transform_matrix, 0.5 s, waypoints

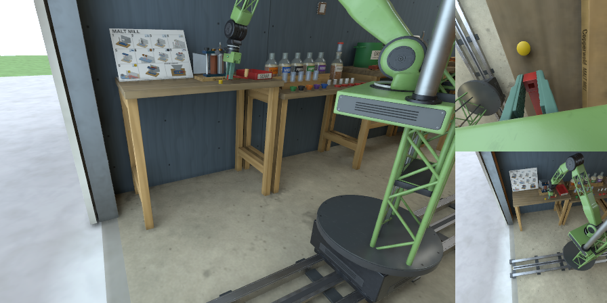R 815 119 819, 4 14 -99, 95 -31 0, 21. Base. Camera -192 1126 1018, 65 -65 -40, -70 -71 1
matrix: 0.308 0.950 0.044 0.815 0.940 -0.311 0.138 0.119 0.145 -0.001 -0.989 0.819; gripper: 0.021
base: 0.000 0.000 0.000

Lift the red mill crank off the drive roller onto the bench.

matrix: 0.309 0.950 0.045 0.815 0.940 -0.313 0.136 0.119 0.143 0.000 -0.990 0.803; gripper: 0.000
